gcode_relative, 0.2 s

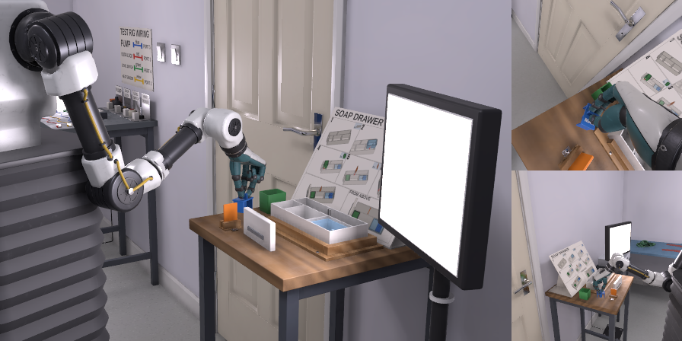R 502 -231 70, 0 0 -100, 99 11 0, 1, tips 15 38 124, 23 53 126, 6 54 125, -10 40 60, -21 40 54. Base. Camera -758 -1321 543, 75 62 -24, 64 -77 0

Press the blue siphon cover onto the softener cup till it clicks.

G91 G1 X-4.3 Y-35.1 Z28.2 A0.0 B-0.1 C-3.0 S0.0
M100 (little) -0.3 0.2 -1.2
